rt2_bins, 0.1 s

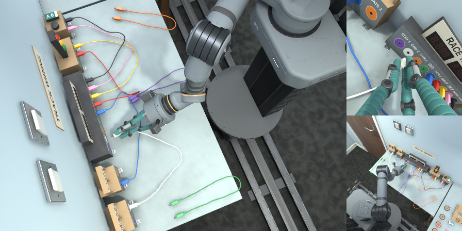R 661 75 49, 88 0 -47, 47 0 88, 14. Base. Camera 575 348 1078, -10 -25 -96, -93 37 0

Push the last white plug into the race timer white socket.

0 132 128 128 128 128 128 255 128 128 128
